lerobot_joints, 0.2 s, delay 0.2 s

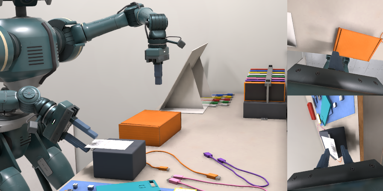R joints 6 71 -23 125 -157 43 -39, 493 -314 81, 84 12 -54, -53 -9 -84, 36. L joints 111 33 -108 90 -72 83 -124, 500 152 174, 0 -1 -100, 5 -100 1, 0. Torso joints 361. Base. Camera 1143 -1318 432, -42 89 -19, 90 43 -3
{"right_j1.pos": 5.9, "right_j2.pos": 71.1, "right_j3.pos": -23.0, "right_j4.pos": 125.4, "right_j5.pos": -156.6, "right_j6.pos": 43.2, "right_j7.pos": -38.8, "right_grip.pos": 33, "left_j1.pos": 110.9, "left_j2.pos": 33.0, "left_j3.pos": -108.2, "left_j4.pos": 89.7, "left_j5.pos": -72.1, "left_j6.pos": 83.4, "left_j7.pos": -124.1, "left_grip.pos": 0, "t1.pos": 361.4, "forward.pos": 0.0, "left.pos": 0.0, "turn_left.pos": 0.0}

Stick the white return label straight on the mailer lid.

{"right_j1.pos": 9.8, "right_j2.pos": 68.4, "right_j3.pos": -24.9, "right_j4.pos": 123.3, "right_j5.pos": -155.0, "right_j6.pos": 44.4, "right_j7.pos": -42.0, "right_grip.pos": 33, "left_j1.pos": 110.9, "left_j2.pos": 32.9, "left_j3.pos": -108.2, "left_j4.pos": 89.7, "left_j5.pos": -72.0, "left_j6.pos": 83.4, "left_j7.pos": -124.1, "left_grip.pos": 0, "t1.pos": 361.5, "forward.pos": 0.1, "left.pos": -0.2, "turn_left.pos": 0.0}
